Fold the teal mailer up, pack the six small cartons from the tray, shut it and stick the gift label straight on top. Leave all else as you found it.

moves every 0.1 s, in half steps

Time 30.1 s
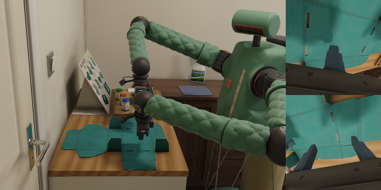C520 R504643582500599483495517598080e502557714 L506654543497591542495458591000e610606448

R579538541516500500500e498496486 L580492505e550500481
R575542536514500498500e496500477 L578492505
R563536528513500500500 L565494505
R547530521508500501500 L548498507
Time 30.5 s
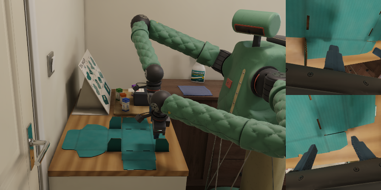C520 R519652589500600493495507600080e502554711 L521653543497591542495458591000e622605444

R525528511504500499500 L525522505
R508530501 L508544504
R500532494 L501542502
R500528494 L500526500
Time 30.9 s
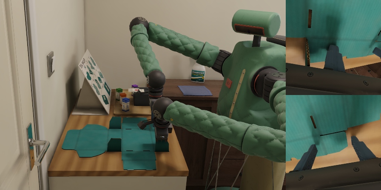C520 R520659589501600495495505600080e501557708 L523661544498591542495458591000e624608443

R503516497 L503518500
L503522500
hold
R500500503
